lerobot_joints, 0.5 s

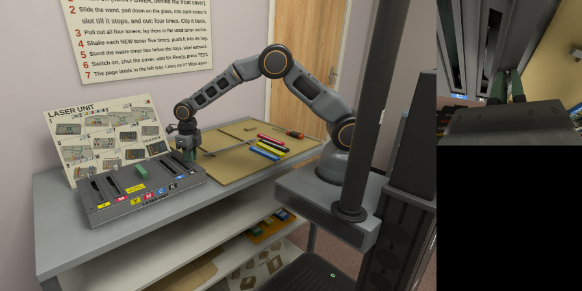R joints -41 42 82 0 56 14, 461 352 73, 0 0 -100, 46 -89 0, 12. Torso joints 496. Base. Camera -294 763 495, 74 -54 -40, -60 -80 -4
{"j1.pos": -41.3, "j2.pos": 41.7, "j3.pos": 82.4, "j4.pos": -0.2, "j5.pos": 55.9, "j6.pos": 14.2, "grip.pos": 13, "t1.pos": 495.8, "forward.pos": 0.0, "left.pos": 0.0, "turn_left.pos": 0.0}

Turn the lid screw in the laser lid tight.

{"j1.pos": -39.4, "j2.pos": 42.5, "j3.pos": 80.9, "j4.pos": 0.1, "j5.pos": 56.4, "j6.pos": -55.3, "grip.pos": 13, "t1.pos": 495.8, "forward.pos": 0.0, "left.pos": 0.0, "turn_left.pos": 0.0}
